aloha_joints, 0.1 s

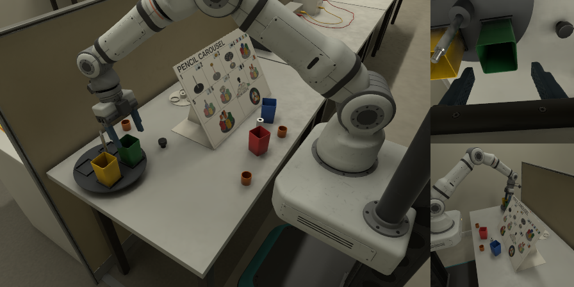R joints -24 50 76 6 68 19, 596 260 134, -27 -1 -96, 3 -100 0, 77. Torso joints 491. Base. Camera -9 670 703, 44 -61 -66, -81 -58 -1
[-0.414, 0.874, 1.333, 0.109, 1.193, 0.332, 0.70, 0.491, 0.000, 0.000, 0.000]

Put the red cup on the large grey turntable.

[-0.390, 0.743, 1.526, 0.131, 1.132, 0.384, 0.72, 0.491, 0.000, 0.000, 0.000]
